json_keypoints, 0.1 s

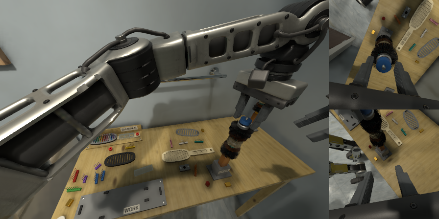R 409 -299 1035, 4 57 -82, 100 -7 0, 42. L 408 -151 1045, 0 0 -100, 80 61 0, 40. Base. Camera 126 19 1247, 80 17 -58, 21 -98 0
{"right": {"points": [403.7, -367.6, 1133.6, 377.9, -296.7, 1035.3, 439.8, -301.1, 1035.4]}, "left": {"points": [408.3, -150.6, 1164.7, 432.1, -132.5, 1044.7, 384.7, -168.6, 1044.6]}, "base": [0.0, 0.0, 0.000]}

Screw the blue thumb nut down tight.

{"right": {"points": [404.0, -367.5, 1133.6, 378.2, -296.6, 1035.2, 440.0, -301.0, 1035.3]}, "left": {"points": [408.3, -150.6, 1164.1, 431.7, -132.1, 1044.1, 385.0, -169.0, 1044.1]}}
